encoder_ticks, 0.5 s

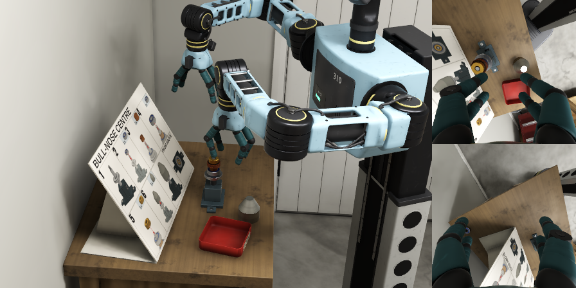R joints 77 96 -70 128 -84 95 82, 342 -377 200, 0 0 -100, -65 76 0, 112, tips 19 -66 131, 19 66 131, -19 66 131, -19 -66 131. L joints 95 7 -91 100 -85 89 -134, 356 -63 177, -1 1 -100, -68 73 1, 52, tips 19 34 131, 19 -34 131, -19 -34 131, -19 34 131. Torso joints 752. Base. Camera 895 1344 1108, -29 -81 -52, -95 33 2
2929,3143,1255,3502,1090,3134,2976,112,19,-66,131,19,66,131,-19,66,131,-19,-66,131,3124,2129,1015,3191,1079,3065,523,52,19,34,131,19,-34,131,-19,-34,131,-19,34,131,752,0,0,2048

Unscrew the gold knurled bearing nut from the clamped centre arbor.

2929,3143,1255,3502,1090,3134,2977,112,19,-66,131,19,66,131,-19,66,131,-19,-66,131,3099,2016,1001,2994,1052,3049,223,52,19,34,131,19,-34,131,-19,-35,131,-19,35,131,752,0,0,2048
